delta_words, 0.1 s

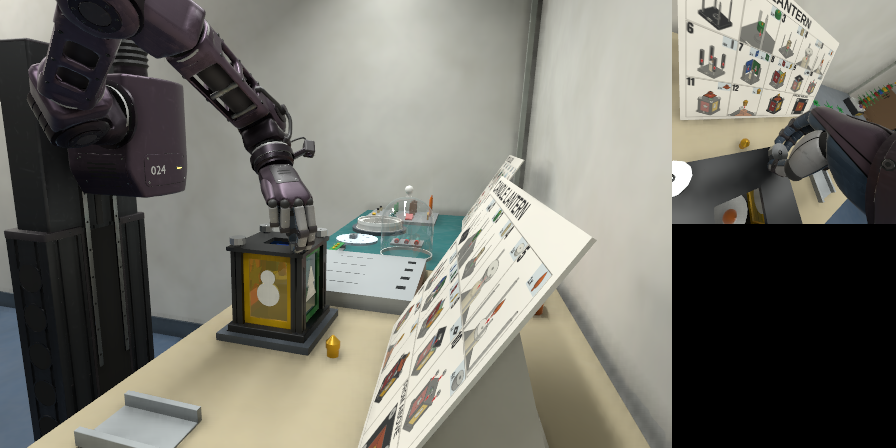R -54 154 609, 4 100 4, 47 2 -88, 18, tips 13 23 105, 20 54 105, 6 53 105, -8 35 47, -18 35 43. Base. Camera 287, 0 20 98, 100 -2 0

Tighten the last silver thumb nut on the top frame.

R up 1 near 1 ccw 9 close 14t500501500i500500500m500500500r500500500l500500500 B500500500
